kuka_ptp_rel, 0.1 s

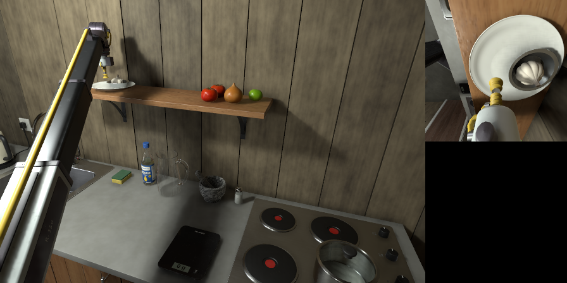R joints -72 116 300 269 -1 -115 102, 353 899 553, 2 2 -100, 51 86 2, 40. Torso joints 704. Camera 265 -372 761, 41 82 -40, 90 -44 2

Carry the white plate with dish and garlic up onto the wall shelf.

PTP_REL {A1 -0.53, A2 1.09, A3 -5.0, A4 -4.9, A5 -0.28, A6 0.04, A7 0.42}
